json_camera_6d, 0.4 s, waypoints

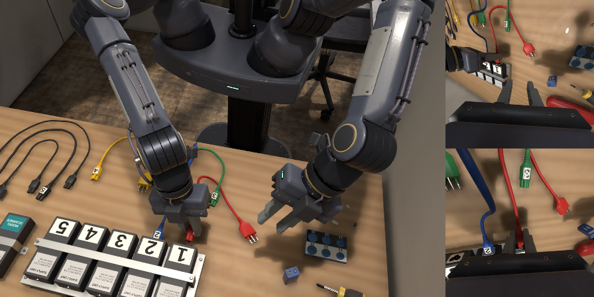R -66 172 752, 17 75 63, 96 0 -26, 15. L 92 133 645, -50 61 61, 86 46 24, 31. Camera 739, 0 -63 -78
{"right": {"position": [-0.066, 0.172, 0.752], "rotation": [0.201, -0.656, 0.728, 0.964, 0.001, -0.265], "gripper": 0.015}, "left": {"position": [0.092, 0.133, 0.645], "rotation": [0.135, -0.642, 0.754, 0.857, 0.458, 0.236], "gripper": 0.031}}

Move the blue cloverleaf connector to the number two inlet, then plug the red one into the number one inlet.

{"right": {"position": [-0.069, 0.177, 0.758], "rotation": [0.221, -0.642, 0.734, 0.975, 0.177, -0.138], "gripper": 0.000}, "left": {"position": [0.092, 0.133, 0.644], "rotation": [0.136, -0.643, 0.754, 0.857, 0.458, 0.236], "gripper": 0.031}}
